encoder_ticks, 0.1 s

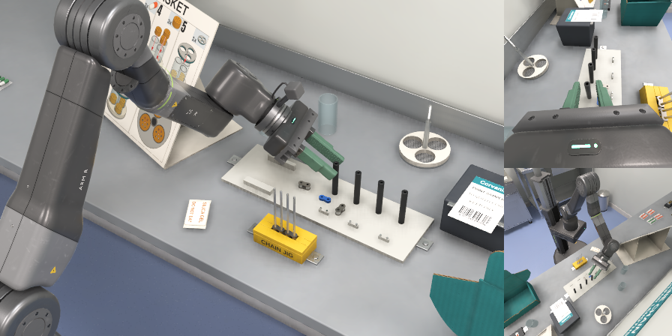R joints 24 47 89 -71 58 -53, 509 -416 75, -16 -81 -57, -98 20 0, 30. Torso joints 422. Camera -609 -530 1062, 73 17 -66, 20 -98 -3
2319,2579,3063,1235,2706,1443,30,422

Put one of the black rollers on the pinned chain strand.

2318,2582,3061,1234,2711,1441,0,422
